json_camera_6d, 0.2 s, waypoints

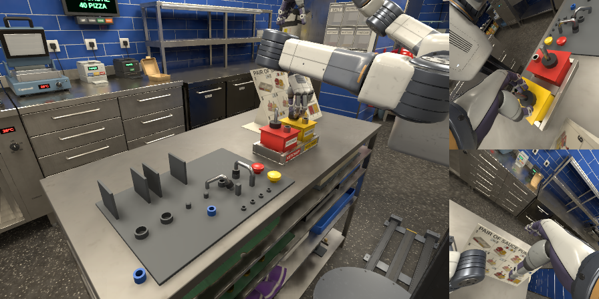R 265 -511 958, 0 89 45, -66 -34 67, 96, tips 15 -12 123, 21 106 124, 4 106 125, -13 107 122, -28 104 102. L 265 -142 915, 0 89 45, -20 -44 87, 39, tips 15 -20 124, 24 -74 125, 6 -75 124, -10 -43 56, -22 -42 51. Base. Camera 421, 0 -89 -45
{"right": {"position": [0.265, -0.511, 0.958], "rotation": [-0.754, 0.296, -0.586, -0.657, -0.339, 0.674], "gripper": 0.096, "thumb": [0.015, -0.012, 0.123], "index": [0.021, 0.106, 0.124], "middle": [0.004, 0.106, 0.125], "ring": [-0.013, 0.107, 0.122], "little": [-0.028, 0.104, 0.102]}, "left": {"position": [0.265, -0.142, 0.915], "rotation": [-0.980, 0.089, -0.181, -0.201, -0.444, 0.873], "gripper": 0.039, "thumb": [0.015, -0.020, 0.124], "index": [0.024, -0.074, 0.125], "middle": [0.006, -0.075, 0.124], "ring": [-0.010, -0.043, 0.056], "little": [-0.022, -0.042, 0.051]}, "base": [0.000, 0.000, 0.000]}

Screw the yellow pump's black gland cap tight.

{"right": {"position": [0.264, -0.511, 0.958], "rotation": [-0.754, 0.297, -0.586, -0.656, -0.339, 0.674], "gripper": 0.096, "thumb": [0.015, -0.012, 0.123], "index": [0.021, 0.106, 0.124], "middle": [0.004, 0.106, 0.125], "ring": [-0.013, 0.107, 0.122], "little": [-0.028, 0.104, 0.102]}, "left": {"position": [0.265, -0.145, 0.912], "rotation": [-0.776, 0.288, -0.561, -0.631, -0.346, 0.694], "gripper": 0.048, "thumb": [0.015, -0.015, 0.124], "index": [0.024, -0.077, 0.126], "middle": [0.006, -0.078, 0.125], "ring": [-0.010, -0.041, 0.062], "little": [-0.021, -0.040, 0.056]}, "base": [0.000, 0.000, 0.000]}
